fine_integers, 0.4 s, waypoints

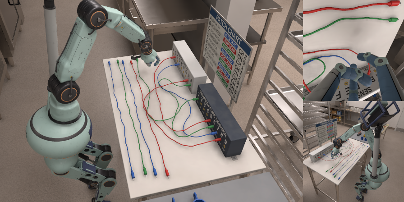R 456 252 80, 25 34 -91, 52 74 42, 29, tips 0 28 103, 17 9 147, -17 10 146. Base. Camera 131 -1050 1037, 18 71 -68, 97 -24 0
45648,25164,8006,8917,27966,6165,2853,0,2825,10263,1655,935,14678,-1703,959,14648,0,0,0

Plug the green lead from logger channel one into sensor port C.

40101,39825,6148,2978,30087,6751,2894,0,2828,10199,1691,917,14685,-1701,947,14666,7,-1,0
